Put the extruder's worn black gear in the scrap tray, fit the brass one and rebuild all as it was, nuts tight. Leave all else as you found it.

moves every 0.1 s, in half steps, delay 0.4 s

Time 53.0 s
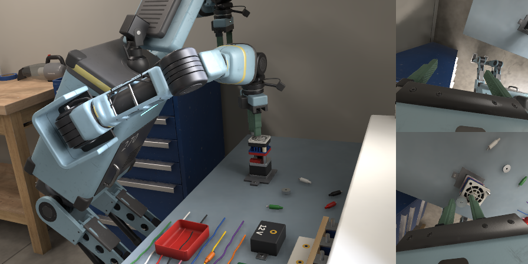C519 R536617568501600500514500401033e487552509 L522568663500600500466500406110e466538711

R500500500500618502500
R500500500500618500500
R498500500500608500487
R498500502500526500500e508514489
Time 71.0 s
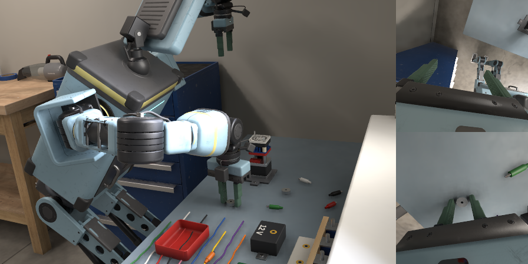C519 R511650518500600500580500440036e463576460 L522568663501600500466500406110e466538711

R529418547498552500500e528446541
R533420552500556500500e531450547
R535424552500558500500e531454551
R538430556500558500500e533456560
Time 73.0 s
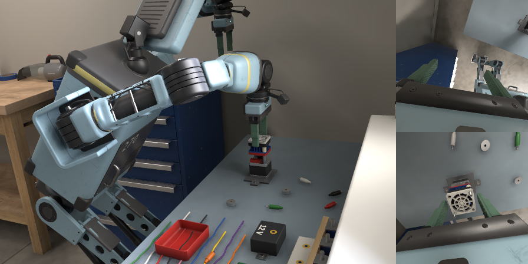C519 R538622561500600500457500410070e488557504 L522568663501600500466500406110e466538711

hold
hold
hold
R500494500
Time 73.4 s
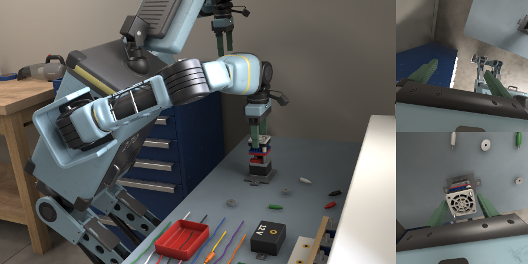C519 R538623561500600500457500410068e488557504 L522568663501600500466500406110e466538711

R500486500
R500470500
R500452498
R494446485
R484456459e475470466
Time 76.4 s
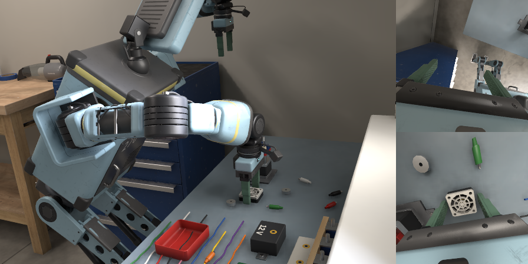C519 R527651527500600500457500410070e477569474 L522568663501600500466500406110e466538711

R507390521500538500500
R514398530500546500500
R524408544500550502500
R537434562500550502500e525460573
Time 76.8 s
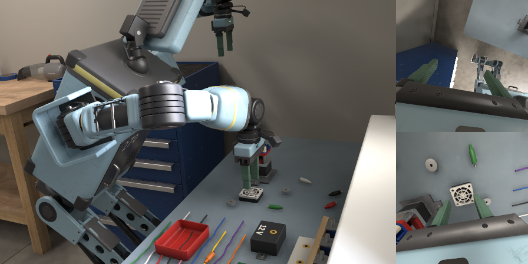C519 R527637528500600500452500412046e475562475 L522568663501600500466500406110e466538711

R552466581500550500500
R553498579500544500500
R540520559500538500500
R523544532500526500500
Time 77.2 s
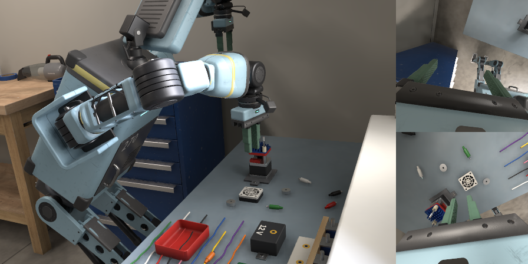C519 R530615535500600500426500433024e475551482 L522568663501600500466500406110e466538711

R510566512
R502568502500502498500
R500550500
R500526500
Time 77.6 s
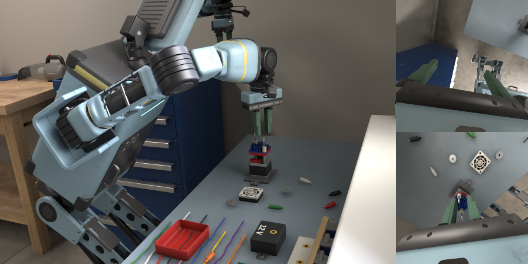C519 R540612551500600500407500462024e483549500 L522568663500600500466500406110e466538711

hold
hold
hold
R500500498500500500485
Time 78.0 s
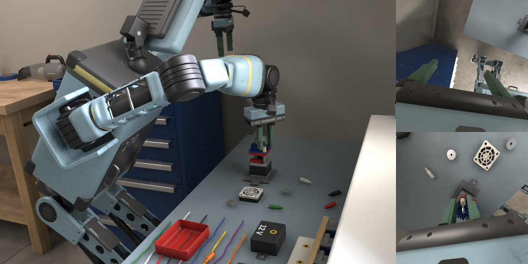C519 R542625552500600500406500467024e486555501 L522568663501600500466500406110e466538711

hold
R500500500
hold
R500492500
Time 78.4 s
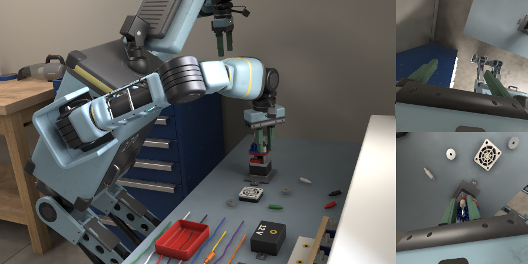C519 R541626552500600500406500467023e486555501 L522568663501600500466500406110e466538711

R500478500500500500497
R502456500500500500497
R500432500500500500497
R487430494500496500504
R464446482500490500500
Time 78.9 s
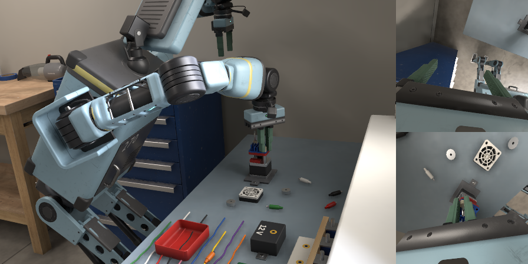C519 R541626552500600500406500467011e486555501 L522568663500600500466500406110e466538711

R440470471500486502500
R421488462500484502500e459490427
R414506454500482500500e456508414
R416524451500482500500e461530413
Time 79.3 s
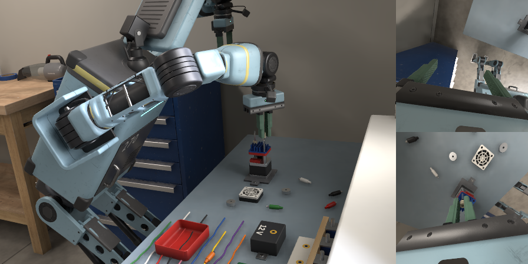C519 R541613552501600500406501465011e483550500 L522568663500600500466500406110e466538711

R426542452500482502500e467540424
R439560452500482502500
R447570451500484502500
R451576452500484500500
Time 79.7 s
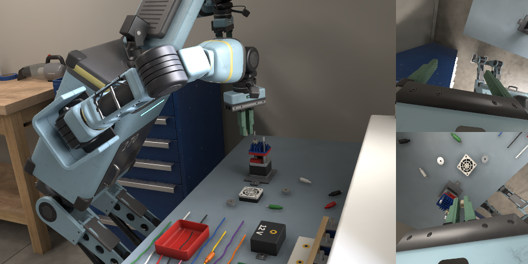C519 R525610544501600500411501454011e474547485 L522568663501600500466500406110e466538711

R454576455500484500500
R456578457500484500500
R465580466500488500500e479540468
R481582481500494500500e496536485
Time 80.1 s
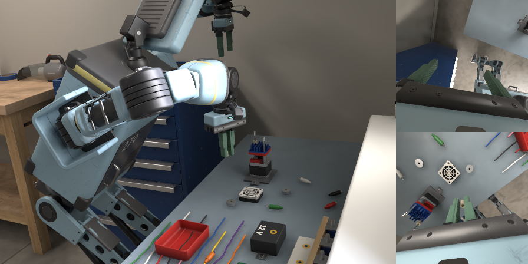C519 R510622533500600500418500443011e467556470 L522568663501600500466500406110e466538711

R493568493
R498544498500498500500
R500522500
hold
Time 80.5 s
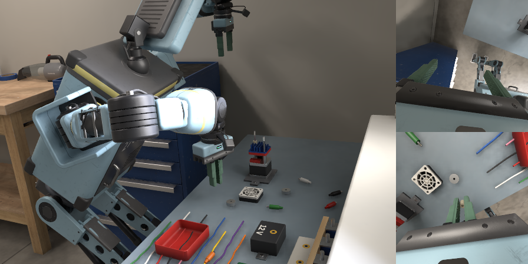C519 R501639524500600500425500434011e461565461 L522568663501600500466500406110e466538711

hold
hold
R500500500500500500513
hold
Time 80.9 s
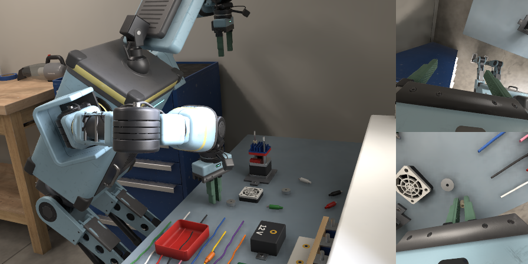C519 R500650523500600500426500433011e462570460 L522568663500600500466500406110e466538711

hold
hold
R500490500
R500468500
R507442507500502500500
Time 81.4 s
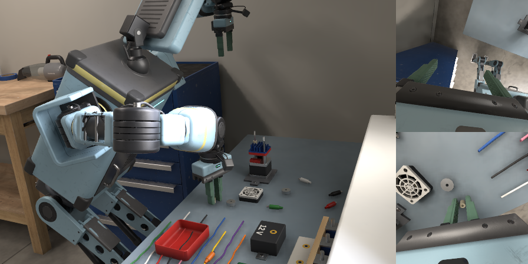C519 R500650523500600500426500433024e462570460 L522568663501600500466500406110e466538711

R519420519500506502500e505456517
R532412531498510502500e519448533
R542414543500514500500e528452543
R549418548500516500500
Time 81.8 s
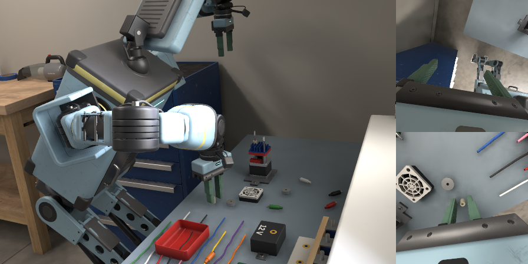C519 R500647523500600500426500433024e461569460 L522568663500600500466500406110e466538711

R551420550500516500500
R552428557500516500500
R555440565500516500500
R557460576500516500500
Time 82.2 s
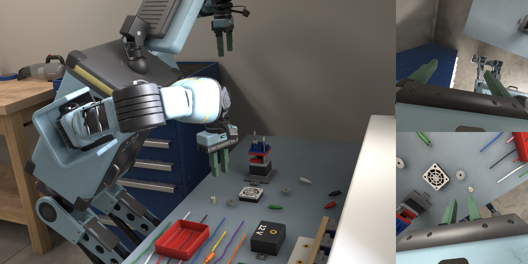C519 R507628529500600500421500438024e465559466 L522568663500600500466500406110e466538711

R558482586500518500500
R555496589500516500500
R555500591500516498500e544502598
R549508578500516498500e533506586
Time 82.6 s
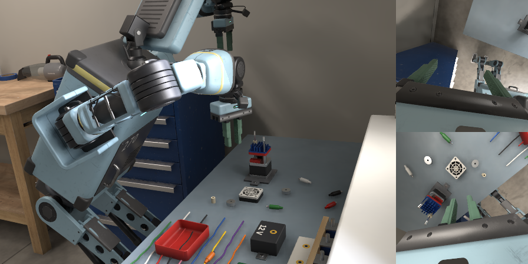C519 R518613542500600500414500449024e473551480 L522568663501600500466500406110e466538711

R534522556500512498500e525512562
R521544532500508498500
R508566511
R502568502
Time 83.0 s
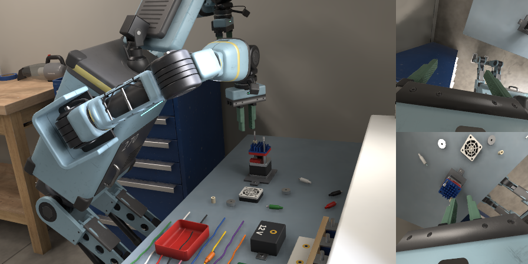C519 R530610561499600500408499460024e484551500 L522568663500600500466500406110e466538711

R500548498
R500526500
hold
hold
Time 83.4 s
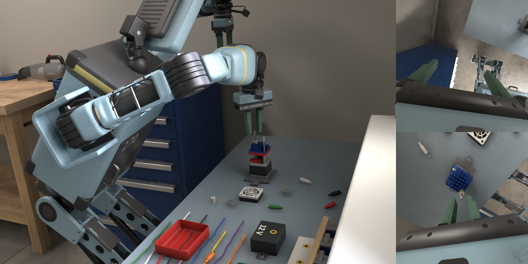C519 R535619570500600499406500466024e489555509 L522568663501600500466500406110e466538711

R500500498
hold
hold
R500500500500502500484
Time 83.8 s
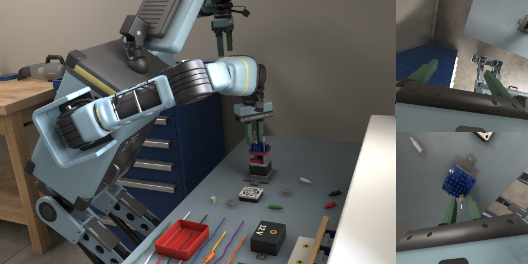C519 R535626570500600500406500466024e490559509 L522568663501600500466500406110e466538711

hold
hold
hold
R500498500
R500484500500500500497
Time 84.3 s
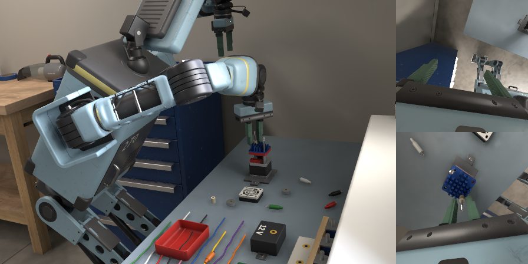C519 R536626570500600500406500467015e490559509 L522568663501600500466500406110e466538711

R500468500500500500497
R500444502500500500497
R498428498500498500504
R494436475500488500500
R490458448500476500500
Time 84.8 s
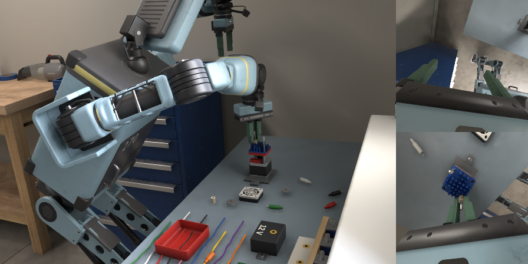C519 R535625570500600500406500467011e489558509 L522568663500600500466500406110e466538711

R485480423502472502500
R482494408502472502500
R481502402500470500500
R480504404498470500500
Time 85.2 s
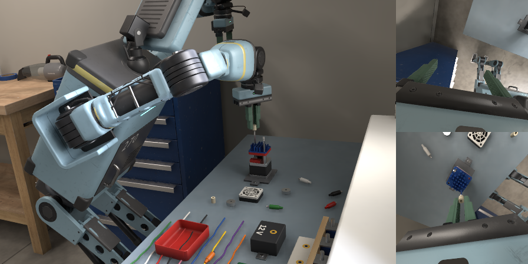C519 R535612568500600500407500463011e487552507 L522568663501600500466500406110e466538711

R478516408500470500500e461510427
R477532412500470500500
R478550422500470500500
R478566432500470500500
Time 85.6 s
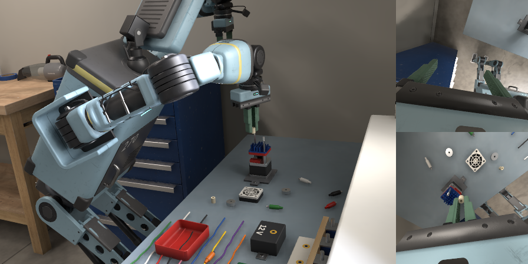C519 R531609548500600500417500444011e481553490 L522568663500600500466500406110e466538711

R477574438500470500500
R479574440500472500500
R480578444500474500500
R481580451500476500500
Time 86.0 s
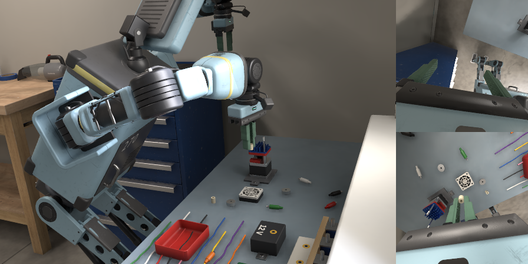C519 R526616529500600500432500426011e472557474 L522568663501600500466500406110e466538711

R487580468500484500500e489534482
R494576485
R498554498498498500500
R500530500
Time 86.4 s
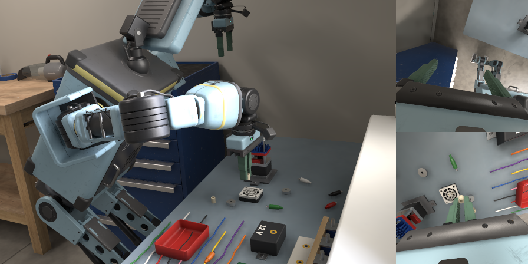C519 R522633516500600500450500413011e466567464 L522568663501600500466500406110e466538711

R502514500
R500504500
hold
hold
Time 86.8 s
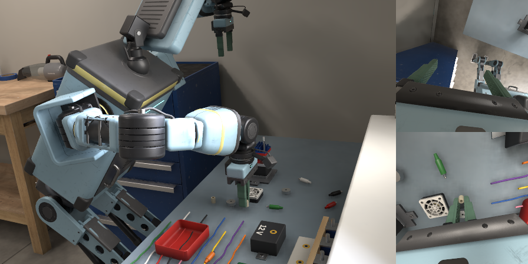C519 R520648511500600500457500410011e465574461 L522568663500600500466500406110e466538711

R500500500500500500513
hold
hold
hold
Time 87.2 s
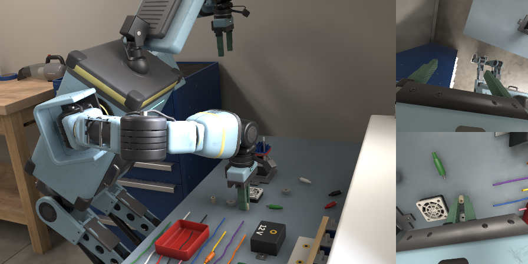C519 R520650511500600500457500410011e465575461 L522568663501600500466500406110e466538711

R500496500
R502480500
R502458502
R506434513
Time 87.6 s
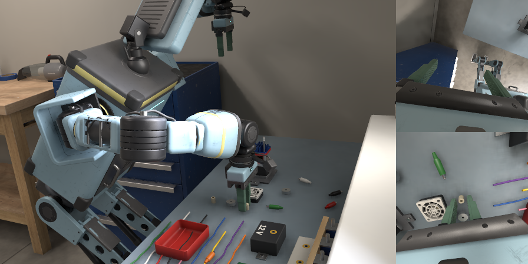C519 R520650511500600500457500410024e465575461 L522568663501600500466500406110e466538711

R510418526500500500540
R518416543500500500540e520454529
R520420554500500500540e526454538
R521422560500500500530e532460545
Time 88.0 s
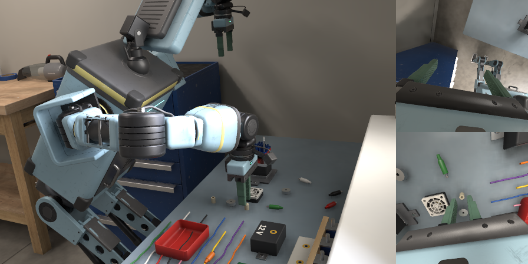C519 R520644512500600500457500410024e464573461 L522568663500600500466500406110e466538711

R523424562e533460552
R526432567
R527442573
R532462582
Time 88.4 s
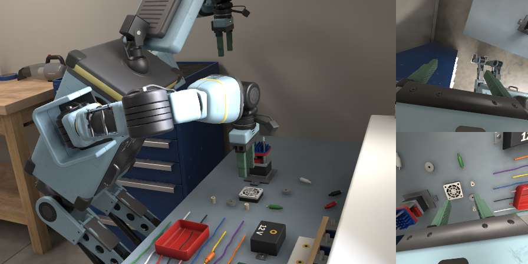C519 R524625522500600500457500410061e468564467 L522568663500600500466500406110e466538711

R535482590
R534494592
R535502588
R526516569
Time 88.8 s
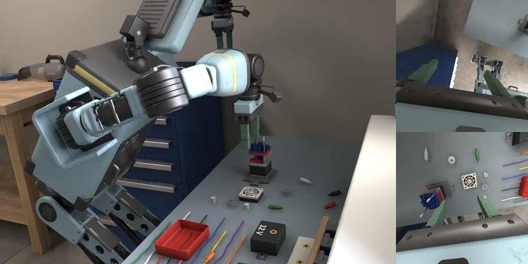C519 R530611537500600500457500410070e476556479 L522568663501600500466500406110e466538711

R517534545
R509564520
R501588504
R500576498502500500500
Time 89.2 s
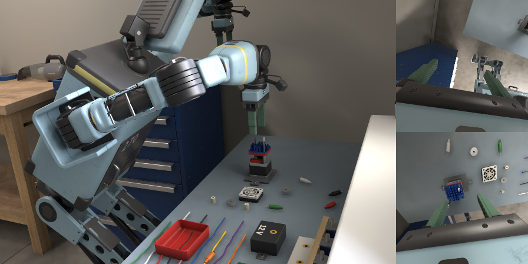C519 R537610557500600500457500410070e485556497 L522568663501600500466500406110e466538711

R500548498e505518497
R500520500500500500500
hold
R500500500
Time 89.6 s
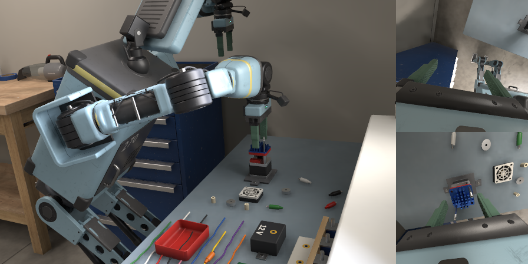C519 R538625561500600500457500410070e489563502 L522568663501600500466500406110e466538711

hold
R500500500500500500480
hold
hold
hold
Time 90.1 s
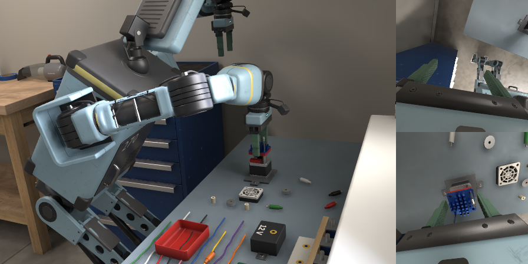C519 R539630561500600500457500410070e490565502 L522568663501600500466500406110e466538711

R500496500
R500480500
R500460500
R498432500
R494412497
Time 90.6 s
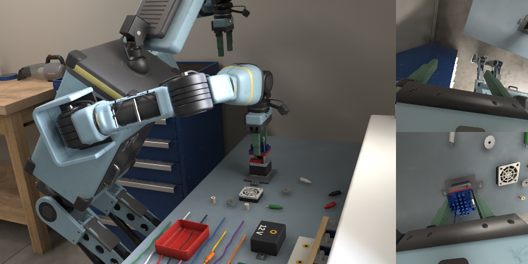C519 R539630561500600500457500410055e490565502 L522568663500600500466500406110e466538711

R476426482
R453456462
R433480445
R423496438
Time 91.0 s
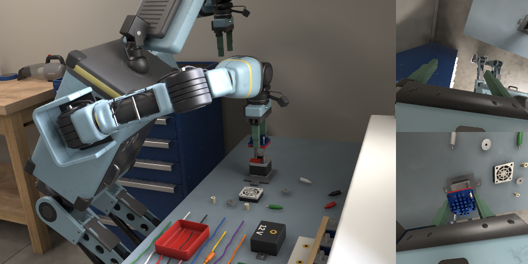C519 R538621561500600500457500410055e489561502 L522568663500600500466500406110e466538711

R423520438
R430542443e456508429
R448570458
R468592473
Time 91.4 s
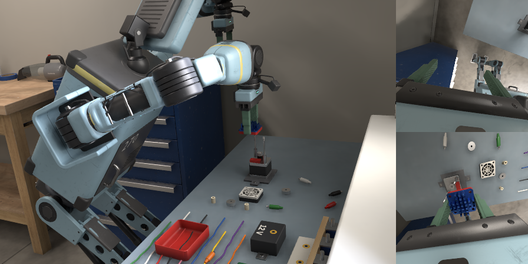C519 R529610554500600500457500410055e482554492 L522568663500600500466500406110e466538711

R478604483
R482604487
R487596490e507544491
R493588495e509538495
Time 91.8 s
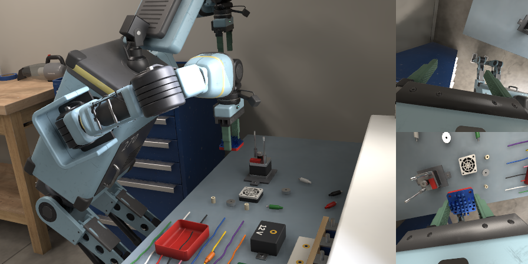C519 R515618542500600500457500410055e474556477 L522568663501600500466500406110e466538711

R498562500
R500534500
R500514500
hold
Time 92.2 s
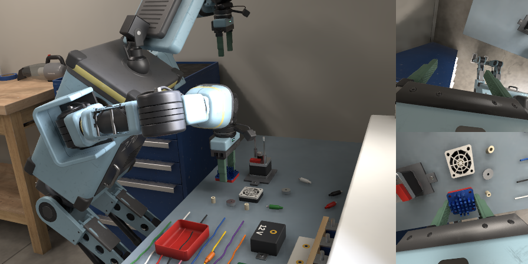C519 R511641538499600500457500410055e475567473 L522568663501600500466500406110e466538711

hold
R500502500500500500515
hold
hold
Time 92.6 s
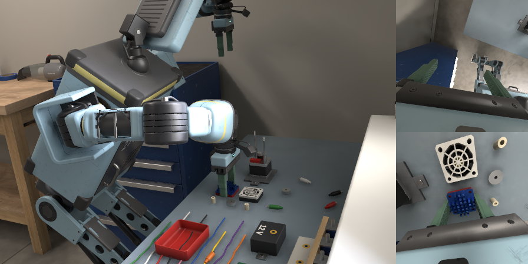C519 R510650538500600500457500410055e476572473 L522568663501600500466500406110e466538711

hold
R502496500
R502480500
R502456500
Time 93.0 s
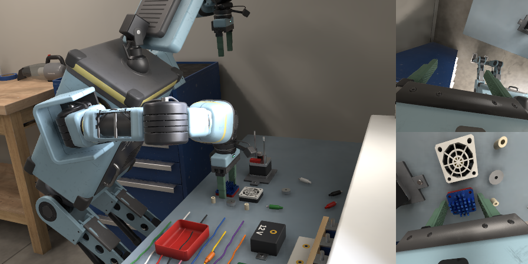C519 R510651538499600500457500410070e476572473 L522568663500600500466500406110e466538711

R504428503
R507408507500500500460
R512400512500500500460e492448513
R518400515500500500460e495444521
R525404520500500500473e502452529
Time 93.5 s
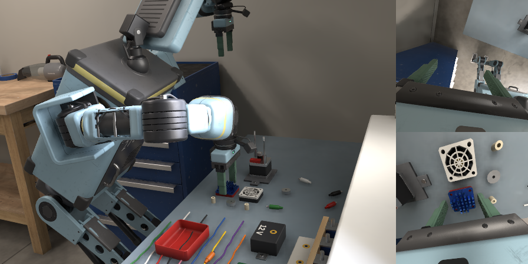C519 R511646538500600500457500410070e476570473 L522568663500600500466500406110e466538711

R536412530
R552440542
R570466557
R579488565
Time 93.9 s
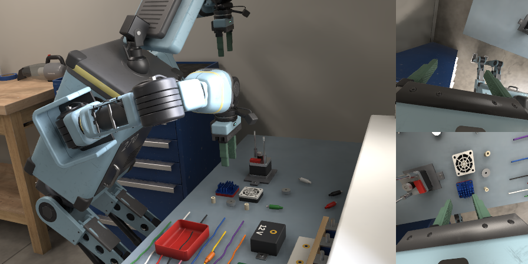C519 R513625540500600500457500410041e474559475 L522568663500600500466500406110e466538711

R577500562
R560516548
R540532530
R520556513
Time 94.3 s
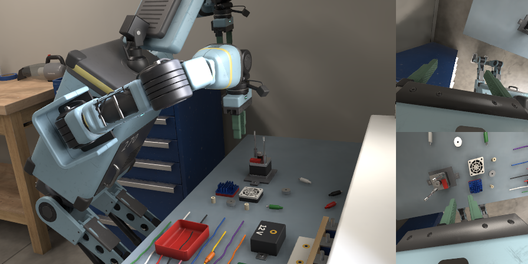C519 R525610550500600500457500410028e479554487 L522568663501600500466500406110e466538711

R506576503
R500574500
R500564500
R500546500
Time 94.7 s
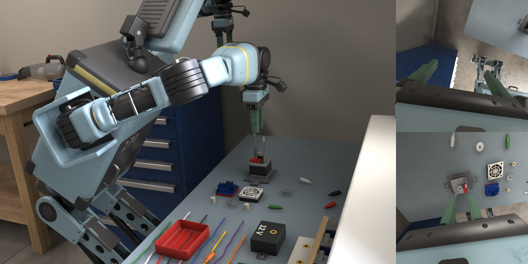C519 R538613561499600500457500410028e487557502 L522568663501600500466500406110e466538711

R500530500
hold
R500504500
hold
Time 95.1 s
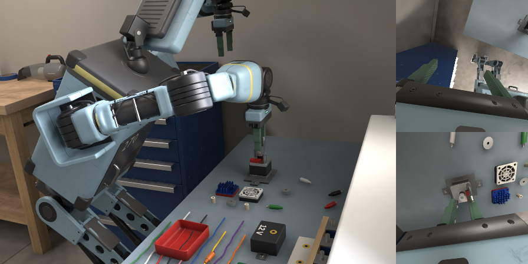C519 R539628561500600500457500410028e490565502 L522568663501600500466500406110e466538711

hold
R500498500500500500484
hold
R500500500
hold
